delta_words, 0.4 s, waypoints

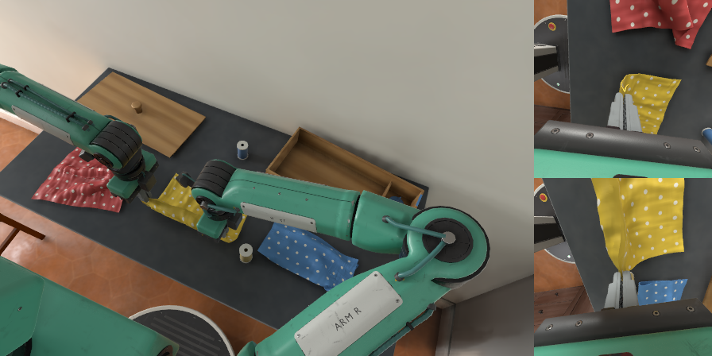R -68 740 302, -1 100 -1, 41 2 91, 2. L -263 742 391, 0 100 0, 41 0 91, 2. Base. Camera 1706, 4 85 52, 100 -5 0

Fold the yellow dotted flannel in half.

R left 4 down 9 near 11 tipaway 0 close 2 L left 4 down 10 near 10 tipaway 0 close 2 B500500500
